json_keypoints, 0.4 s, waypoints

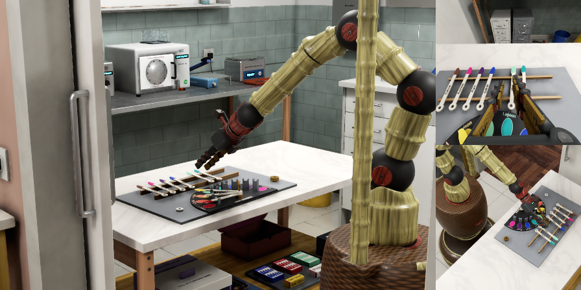R 650 152 84, 74 8 -67, 11 -99 0, 21. Camera -992 1401 648, 76 -61 -24, -63 -78 -1
{"arm": {"points": [561.9, 142.5, 165.0, 648.0, 172.6, 84.4, 652.5, 132.1, 84.4]}}

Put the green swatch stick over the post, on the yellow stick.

{"arm": {"points": [584.6, 144.3, 143.5, 676.7, 163.4, 66.3, 676.3, 122.6, 66.5]}}
